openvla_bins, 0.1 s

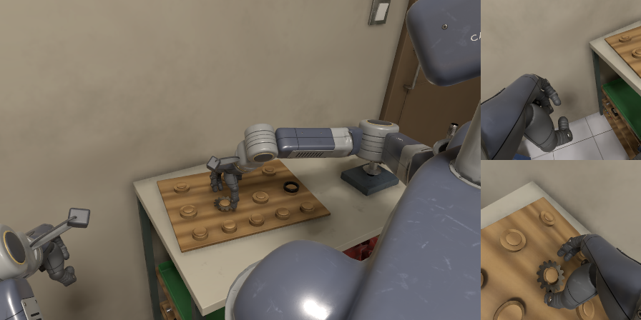R -39 93 938, -5 85 52, -54 -46 71, 67, tips 15 6 125, 24 88 125, 6 88 125, -10 40 66, -22 39 60. L -304 190 628, 18 69 71, 53 54 -66, 11, tips 17 -28 107, 18 -65 108, 6 -44 74, -10 -40 66, -21 -39 60. Base. Camera 1405, 4 -86 -51

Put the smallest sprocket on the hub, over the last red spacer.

128 129 129 128 129 128 179 128 128 128 128 128 128 128 128 128 128 128 128 128 128 128 128 128 128 128 128 128 30 128 128 128 128 128 128 128 128 128 128 128 128 128 128 128 128 128 128
